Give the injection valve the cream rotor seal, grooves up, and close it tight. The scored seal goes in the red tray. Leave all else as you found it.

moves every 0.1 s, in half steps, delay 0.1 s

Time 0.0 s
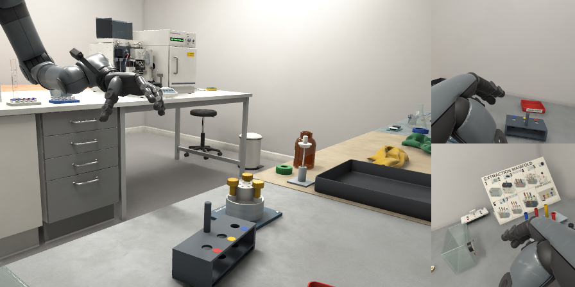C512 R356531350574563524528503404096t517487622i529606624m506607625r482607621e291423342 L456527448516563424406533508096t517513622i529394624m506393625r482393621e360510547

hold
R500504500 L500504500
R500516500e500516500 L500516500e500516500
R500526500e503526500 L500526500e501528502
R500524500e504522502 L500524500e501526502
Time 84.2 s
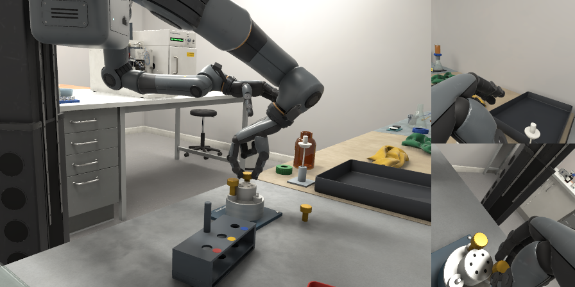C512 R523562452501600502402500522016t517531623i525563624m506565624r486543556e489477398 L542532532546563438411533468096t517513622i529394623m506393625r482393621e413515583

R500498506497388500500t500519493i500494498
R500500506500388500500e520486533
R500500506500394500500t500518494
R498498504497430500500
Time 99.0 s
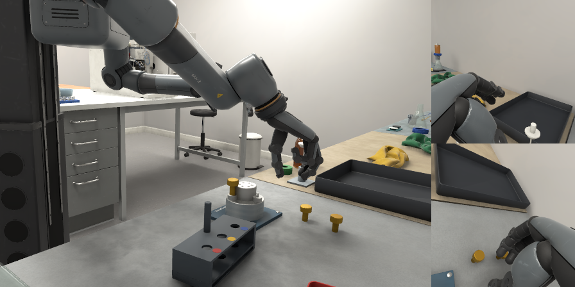C512 R542556436500600500600500501033t517522624i526572624m506572625r487540566e462473372 L542532532546563438411533468096t517513622i529394623m506393625r482393621e414515583

R403498523500606500500e498574534
R406502523500604500500e506580547
R415506521498600501500e509578556
R435516514497588503500e504574560
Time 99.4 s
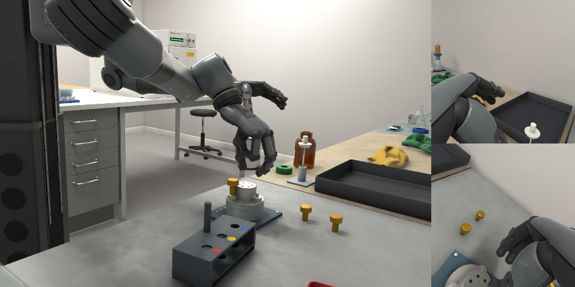C512 R522555441501600502571500429033t517522624i526572624m506572625r487540566e460488378 L542532532546563438411533468096t517513622i529394623m506393625r482393621e414515583

R460526508497572503500e499566557
R481538506498554504500e498552549
R494538502500538503500e500536537
R498522501498520501500
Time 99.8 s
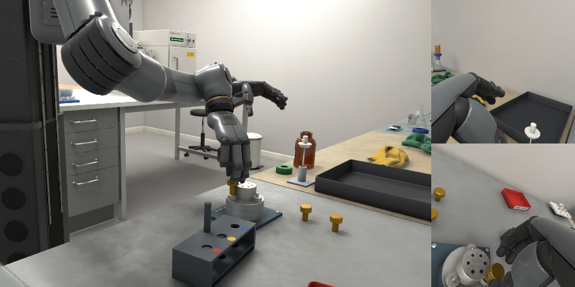C512 R514561442500600501528500404033t517522624i526572624m506572625r487540566e460502390 L542532532546563438411533468096t517513622i529394623m506393625r482393621e413515583

hold
hold
hold
R500500500500472500500
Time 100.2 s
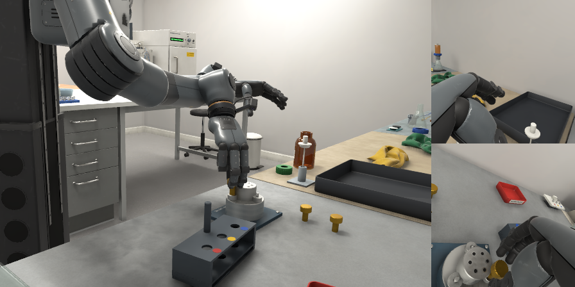C512 R514563442500600500523500403033t517522624i526572624m506572625r487540566e460504392 L542532532546563438411533468096t517513622i529394623m506393625r482393621e414515583

R501500502500444500500
R500500500501426502500
R497500500501418502500e494434441
R497500500502424499500
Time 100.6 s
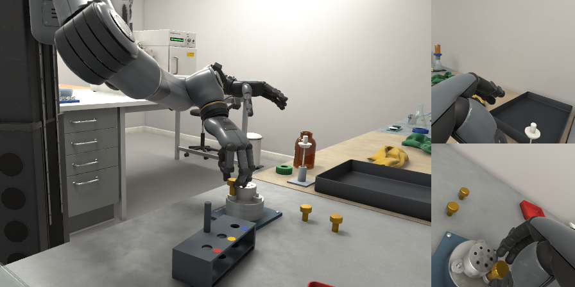C512 R514563442500600500562500421033t517522624i526572624m506572625r487540566e459498385 L542532532546563438411533468096t517513622i529394623m506393625r482393621e414515583

R497500500502434499500
R497500500501446502500
R498500501500460500500
R498500501500478500500
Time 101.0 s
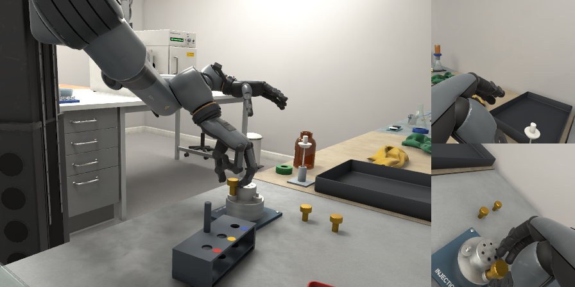C512 R514563442500600500590500457033t517522624i526572624m506572625r487540566e457486375 L542532532546563438411533468096t517513622i529394623m506393625r482393621e413515583

hold
hold
hold
Re492506499
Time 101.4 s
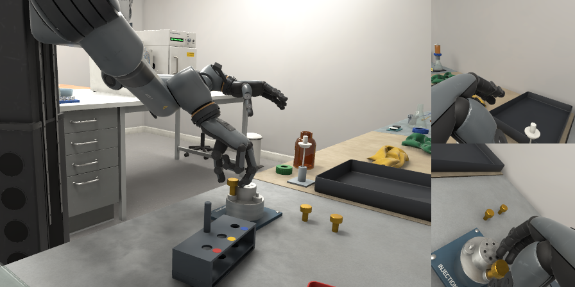C512 R514563443500600500593500463033t517522624i526572624m506572625r487540566e456483374 L542532532546563438411533468096t517513622i529394623m506393625r482393621e413515583

Re470528502
R501500502e450548506
R500500503502500499500e441554511
Re438552517
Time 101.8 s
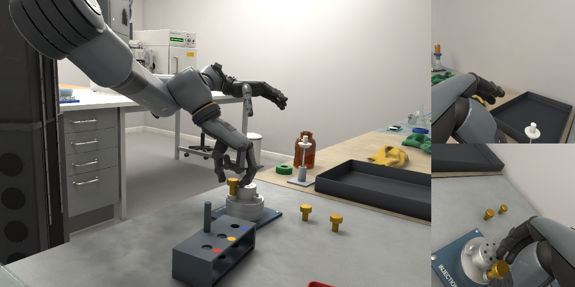C512 R514563443500600500593500463033t517522624i526572624m506572625r487540566e450489375 L542532532546563438411533468096t517513622i529394623m506393625r482393621e413515583

Re436554524
Re435556532
Re435556541
R500500503e436554548
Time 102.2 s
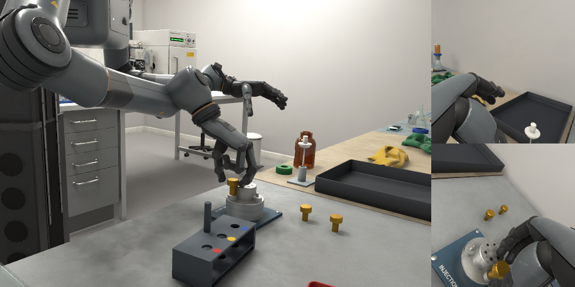C512 R514563443500600500593500463033t517522624i526572624m506572625r487540566e437501380 L542532532546563438411533468096t517513622i529394623m506393625r482393621e414515583

R500500503e436552555
Re437550562
R501498502500498500500e440544568
R500500500e461526550
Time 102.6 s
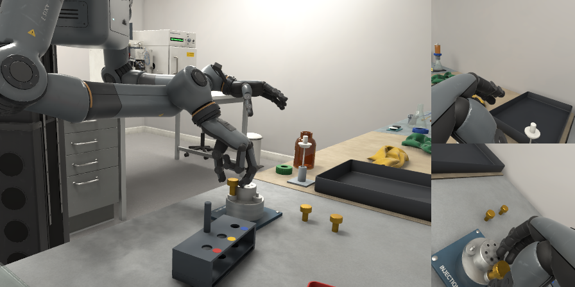C512 R514563443500600500593500463033t517522624i526572624m506572625r487540566e423512392 L542532532546563438411533468096t517513622i529394623m506393625r482393621e414515583

hold
R500500500
hold
hold
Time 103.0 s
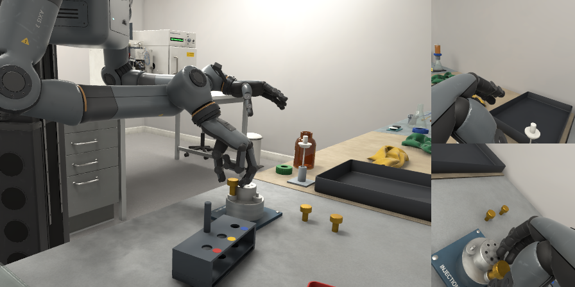C512 R514563442500600500593500464033t517522624i526572624m506572625r487540566e418515398 L542532532546563438411533468096t517513622i529394623m506393625r482393621e413515583

R500500500500528500500
R500500500500556500500
R503500500498574501500
R502500499498582501500e529536594
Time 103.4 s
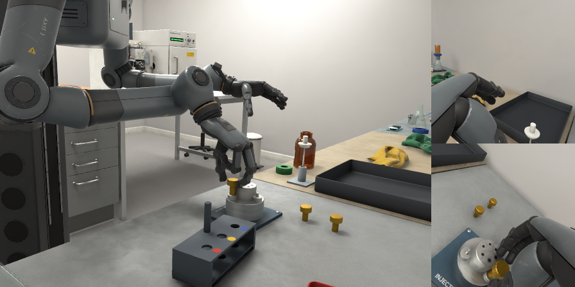C512 R514563442500600500580500440033t517522624i526572624m506572625r487540566e418519405 L542532532546563438411533468096t517513622i529394623m506393625r482393621e413515583

R500500500499578498500
R500500497499568498500
R500500497498554501500
R500500500498540501500
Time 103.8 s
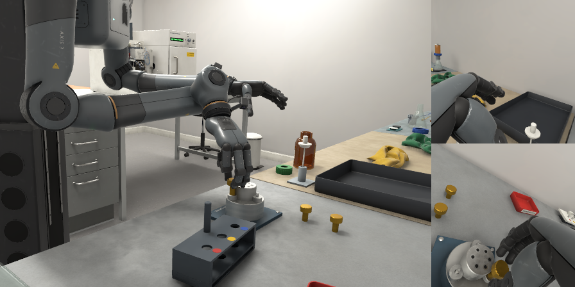C512 R514564442500600500536500407033t517522624i526572624m506572625r487540566e423525424 L542532532546563438411533468096t517513622i529394623m506393625r482393621e413515583

R500500500500522500500
R500500500500508500500
hold
hold
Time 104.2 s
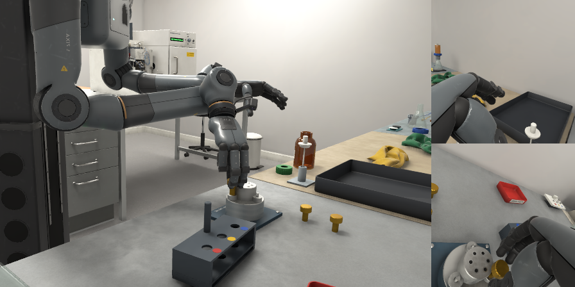C512 R514564442500600500522500403033t517522624i526572624m506572625r487540566e426526430 L542532532546563438411533468096t517513622i529394623m506393625r482393621e413515583

R500500500500498500500t500503500i500498500m500497500
Rt500505500i499493500m500495500
R500500500500498500500t500505500i499490500m500495500
R500498500500496500500t500504500i500496500m500495500
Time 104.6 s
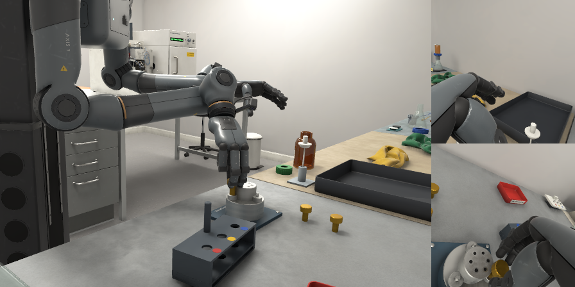C512 R514564442500600500523500403026t517525624i525568624m506568625r487540566e426526430 L542532532546563438411533468096t517513622i529394623m506393625r482393621e413515583

R500498500500496500500t500504500i500496500m500495500
R500500500t500504500i500501500m500495500
R500500500500498500500t500499500m500499500e502500490
R500500500500490500500t502520494i499490497m500490496r500500499
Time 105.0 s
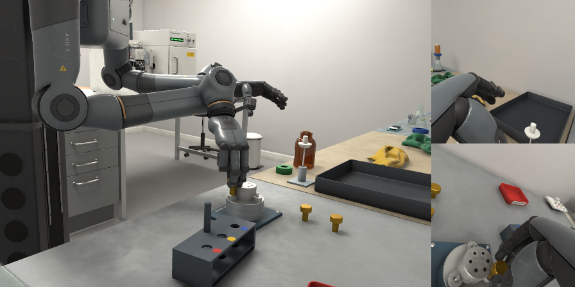C512 R514563442500600500525500403019t517528624i525565625m506564625r487540566e426526429 L542532532546563438411533468096t517513622i529394623m506393625r482393621e414515583

R500500500500458500500t505538482i498480492m500481490r500500497
R498500501500422500500t504536483i499482493m500482491
R497500500500402500500t504535483i499483493m500482491r500500497e462468385
R499500498500392500500t504534484i499483494r500500497
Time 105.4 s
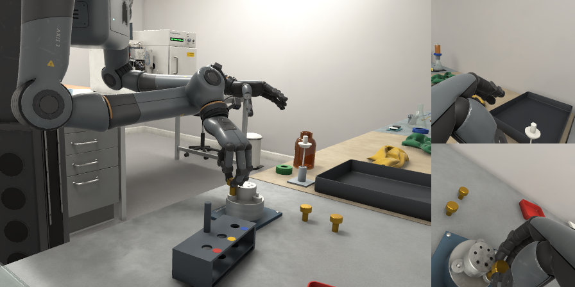C512 R514563442500600499562500421015t517532623i525563624m506563624r487540564e422524419 L542532532546563438411533468096t517513622i529394623m506393625r482393621e414515583

R499500498500390500500t504536482i499482493m500481490
R499500498503390500500i498481493r500500497e495422372
R499500498503390500500t504535483i499482493m500482491r500500497
R499500498500390500500t504531486i499484494m500483492
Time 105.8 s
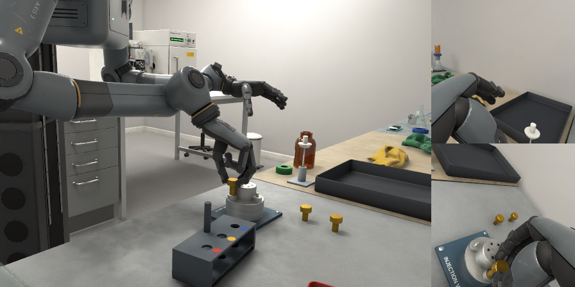C512 R513563442500600499600500493015t517532623i525563624m506563624r487540561e418511392 L542532532546563438411533468096t517513622i529394623m506393625r482393621e414515583

R498500501501388502500t503529488i499485495m500484493r500501497e579376395
R498500501501392502500t503527489i499486495m500485493
R500500500503410500500t503525490i499487496m500486494
R500500500501426502500t503524490i499489496m500487494r500501499
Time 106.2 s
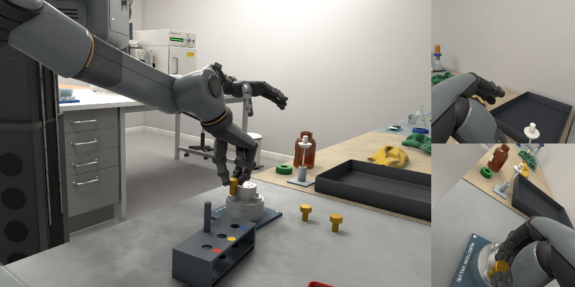C512 R513563442501600499573500568015t517531623i525563624m506563624r487541557e433486369 L542532532546563438411533468096t517513622i529394623m506393625r482393621e414515583

R499500498501434502500t503524491
R500500497500434500500t503525490i499488496r500501499
R500500497498434501500t502523491i499489496
R500500497500434503500t502525490i499488496
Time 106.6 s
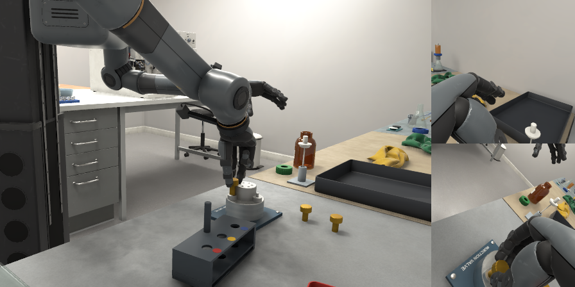C512 R514563442502600500531500595015t518531623i525563624m506563624r486542556e452468367 L542532533546563438411533468096t517513622i529394623m506393625r482393621e413515583

R502500499500424503500t503530487i499485495m500484493
R500500500501406502500t503535483i499482493m500481490
R500500500501394502500
R500500500498390501500
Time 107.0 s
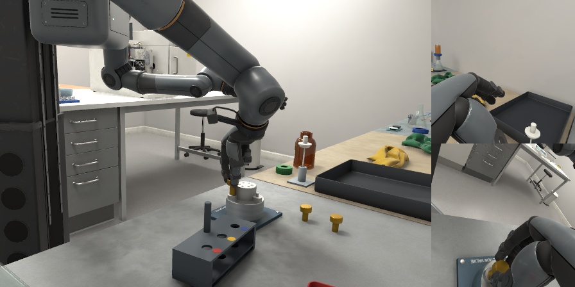C512 R514563442502600501469500595015t517532623i525563624m506563624r486543556e462470371 L542532532546563438411533468096t517513622i529394623m506393625r482393621e413515583

R501500502498388501500t504534484m500481491
R501500502498388501500e565522560
R500500500498390501500t504533485i499484494m500482491
R498500501497390500500t504531486m500483492
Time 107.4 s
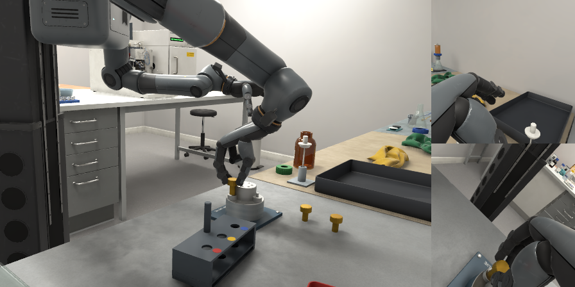C512 R514563442501600502409500541015t517532623i525563624m506563624r486543556e476476383 L542532532546563438411533468096t517513622i529394623m506393625r482393621e413515583

R498500501499388498500t503530487i499485495m500484492e545502549
R498500501500388500500
R498500501497390500500t503529488i499486495
R498500501499390498500m500485493
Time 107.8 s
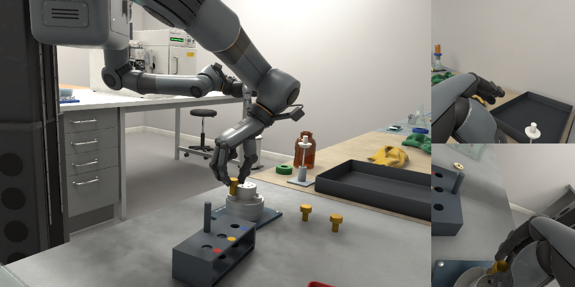C512 R514563442500600502409501460015t517531623i525563624m506563624r486543556e486477393 L542532533546563438411533468096t517513622i529394623m506393625r482393621e413515583

R498498501499410498500
R498498501499454498500t503528488
Ri499487495
Rt502527489
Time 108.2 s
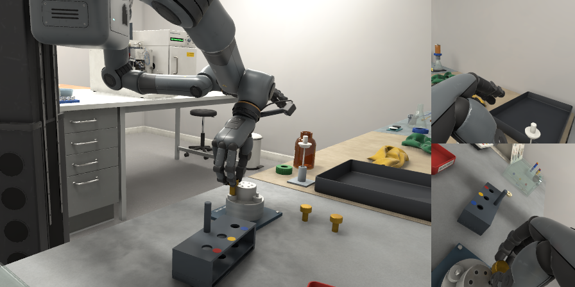C512 R514563443500600501440501420015t517531623i525563624m506563624r486543556e488475396 L542532532546563438411533468096t517513622i529394623m506393625r482393621e413515583

R497500500500500500500t503528488
hold
Rt503529488
R499500498500502500500t501517495i499492498m500491497
Rt500502500i500499500m500499500
R499500498500522500500t500499500i500501500m500501500
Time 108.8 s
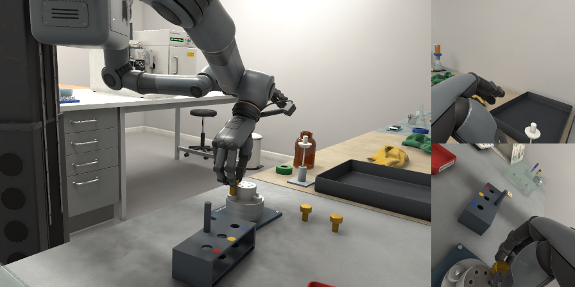C512 R514563443500600501440501420016t517530623i525563624m506563624r486543556e488476396 L542532532546563438411533468096t517513622i529394623m506393625r482393621e414515583

R499500498500564500500t500499500i500502500m500502500e493506495
R499500498500594500500t500499499i500502499m500502499
R499502498500606500500t501499500i500503500m500502500
R499500498500610500500t501498499i500503500m500503500
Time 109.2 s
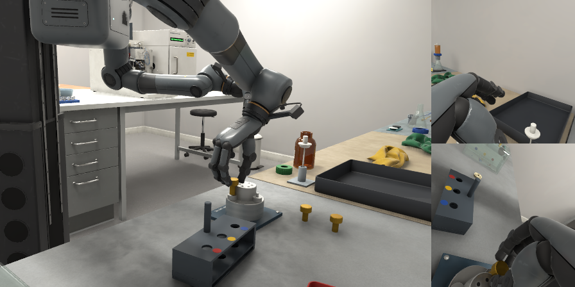C512 R514563442500600501409501459021t516528623i525565624m506566624r486543556e487477395 L542532532546563438411533468096t517513622i529394623m506393625r482393621e413515583

R497500500500612500500i500502500m500502500e465496456
R497500500500610500500t500498500r500499504
R499498498502610499500i500500501r500499505
R497500500502610499500i500501501r500499505
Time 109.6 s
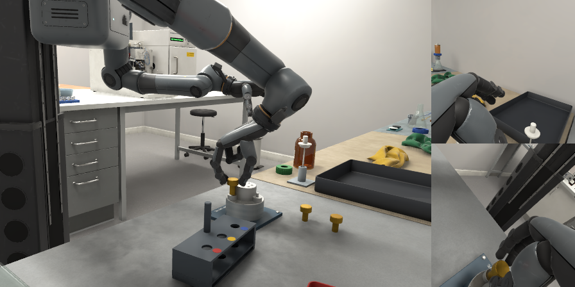C512 R514563442500600500409500540025t517526623i525567624m506568624r487542558e479477386 L542532532546563438411533468096t517513622i529394623m506393625r482393621e414515583

R497500500502610499500t500500501r500499506e433476441
R497500500502610499500r500499505
R498500501502610499500r500499505
R497500503502602499500
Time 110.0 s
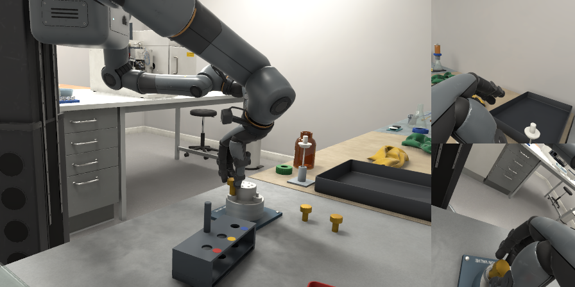C512 R514563442501600499469501595026t517525624i525568625m506568624r487540565e466472374 L542532532546563438411533468096t517513622i529394623m506393625r482393621e414515583

R498498501502584499500
R500500503502570499500
R498500504502566499500
R497498505502564499500
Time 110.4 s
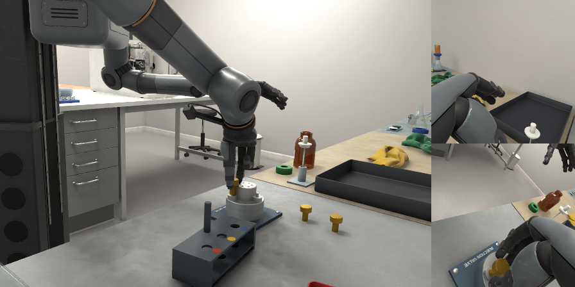C512 R514563441500600499530501595026t517525624i525568625m506568624r487540567e455467368 L542532532546563438411533468096t517513622i529394623m506393625r482393621e414515583

R495498507502562499500
R497498505500560497500e422572504
R500500506500572497500
R501500504499592498500
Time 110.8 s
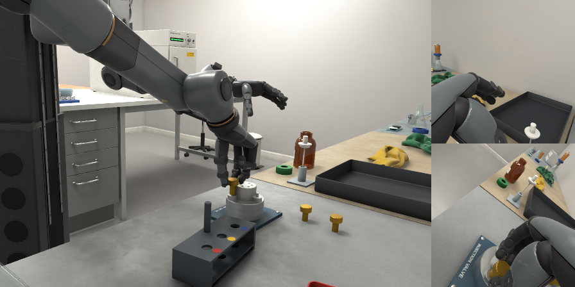C512 R513563442499600500570500571026t517525624i525568625m506568624r487540567e442476366 L542532532546563438411533468096t517513622i529394623m506393625r482393621e413515583

R501498502497608497500
R503498500497612497500
R503498500497612497500e449612610
R503498500497612497500
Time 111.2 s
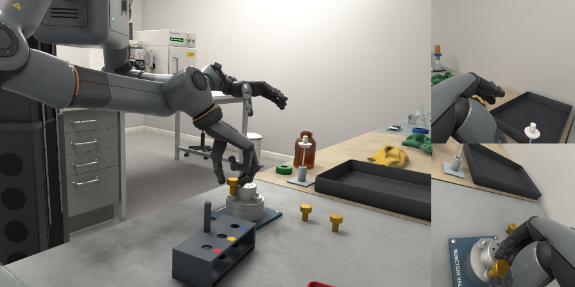C512 R513563442499600501600501500026t517525624i525568625m506568624r487540567e422502381 L542532532546563438411533468096t517513622i529394623m506393625r482393621e414515583

R503498500499612498500
R503498500497612500500e520570631
R501498502497610500500
R501498502497610500500
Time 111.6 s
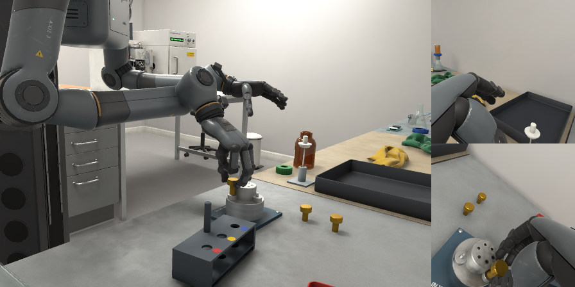C512 R514563441500600501567500425026t517525624i525568625m506568624r487540567e420521407 L542532532546563438411533468096t517513622i529394623m506393625r482393621e414515583

R500498503498586501500e542520598
R500496503498542501500
hold
hold
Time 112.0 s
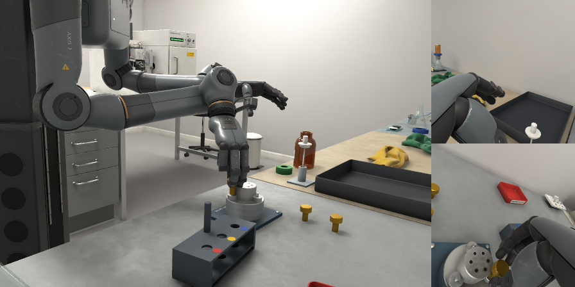C512 R514563442500600500523500403026t517525624i525568625m506568624r487540567e428526427 L542532533546563438411533468096t517513622i529394623m506393625r482393621e413515583

hold
Rt500505500i500495500m500496500
R501500502500498500500
Rm500496501
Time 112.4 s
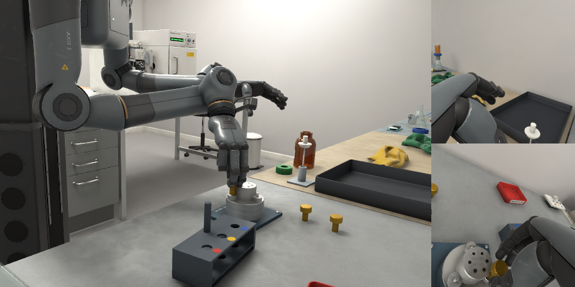C512 R514563442500600500523500403022t517527624i525566625m506566624r487540567e428526427 L542532532546563438411533468096t517513622i529394623m506393625r482393621e413515583

R500500500500490500500t501508498i500496499m500497499r500500499
R500500500500454500500t502520493i499491497m500492496r500500497
R499500498500418500500t503526490i499487496m500489495
R499500498500398500500t502523491i499489496r500500497e461464381
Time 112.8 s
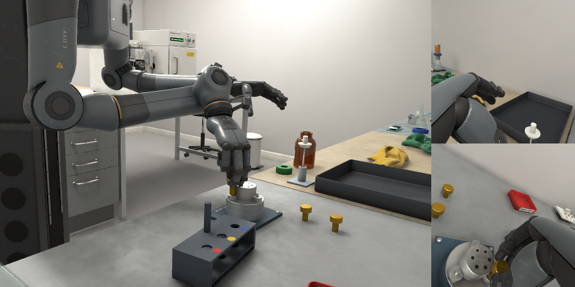C512 R514563442499600500546500411016t517531623i525564624m506564624r487540565e426525423 L542532533546563438411533468096t517513622i529394623m506393625r482393621e413515583

R499498498502392499500t502524491i499488496r500500497
R499498498502390499500t502526490i499487496m500488495r500500497e478432368
R499500498500388500500r500500497
R499500498500388500500t502523491i499489496m500490495r500500497
